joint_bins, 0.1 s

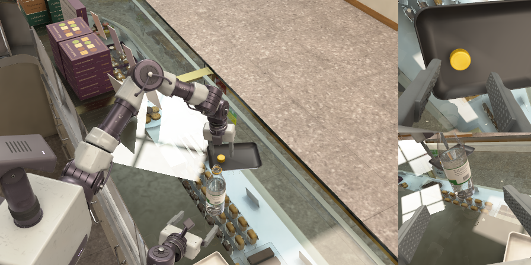R joints 80 10 -83 117 -31 -27 -86, 410 255 132, 16 91 -37, 98 -17 0, 104. L joints -18 124 -21 88 -41 29 16, 390 643 43, 12 5 -99, 99 5 13, 63. Torso joints 919. Camera 638 -494 1224, -21 70 -68, 96 29 0

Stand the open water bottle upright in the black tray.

128 128 128 127 128 128 128 255 155 129 109 147 140 119 106 241 128
